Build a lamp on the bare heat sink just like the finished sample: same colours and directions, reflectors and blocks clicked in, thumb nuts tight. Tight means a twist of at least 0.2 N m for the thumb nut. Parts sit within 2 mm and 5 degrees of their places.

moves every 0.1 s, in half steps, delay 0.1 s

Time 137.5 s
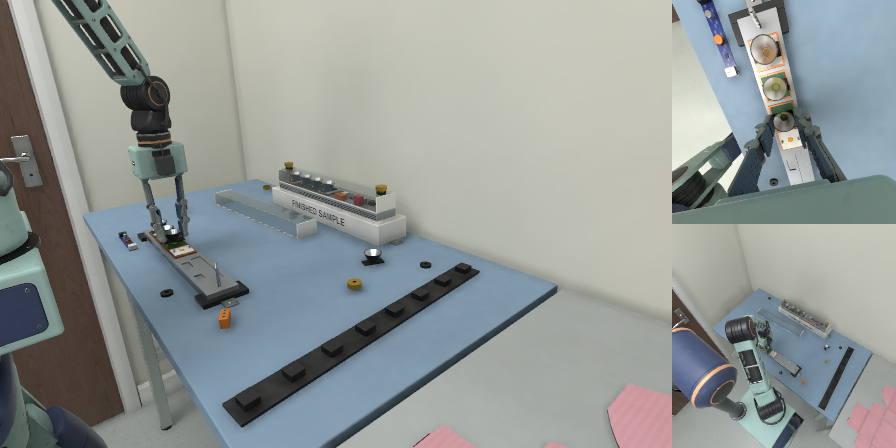C521 R407579455499600500579501562033e388438404

hold
R499502502
R499504502
R500504500
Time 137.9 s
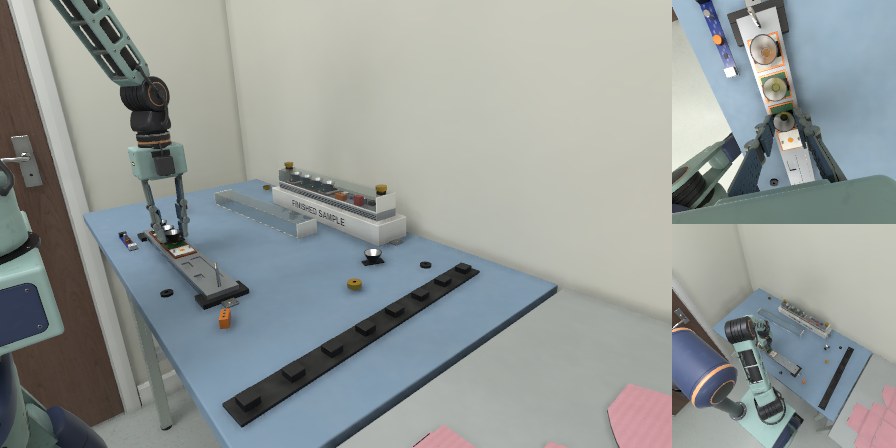C521 R406579455500600500579500562033e388438405

hold
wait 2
R500506500
R500512500
R499516502
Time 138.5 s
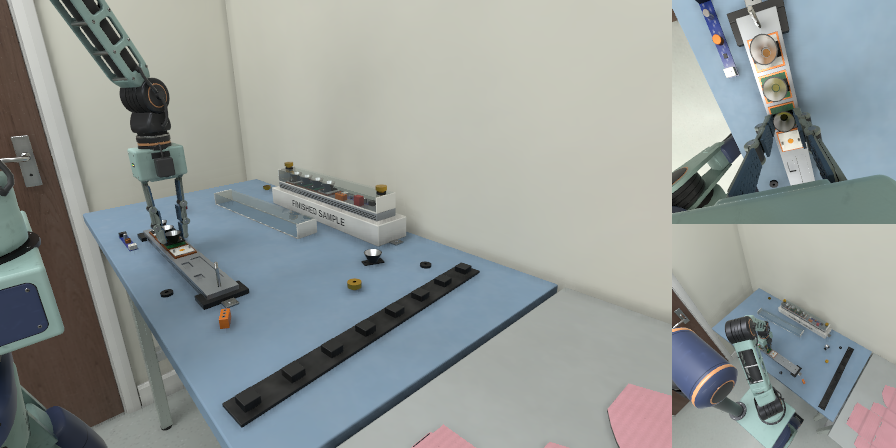C521 R406580455500600500579500562033e388439405

R499520502
R499520502
R499520502
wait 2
R499510502
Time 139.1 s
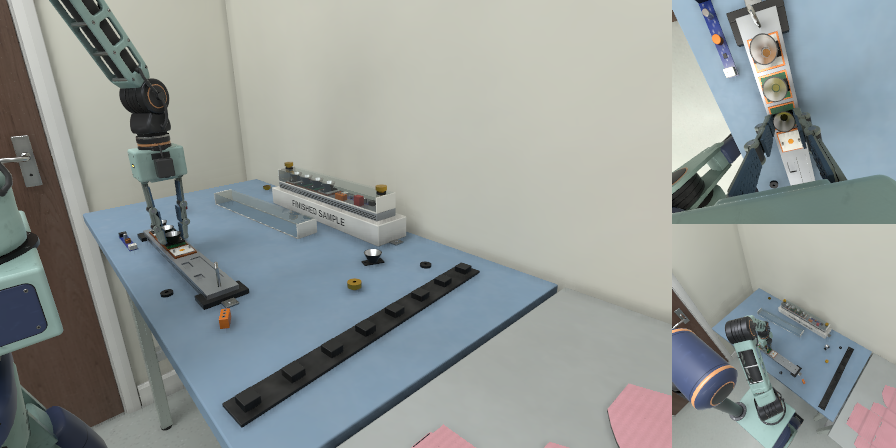C521 R406580455500600500579500561033e388439405

R500500500
R500498500
hold
hold
R499498502500500500512
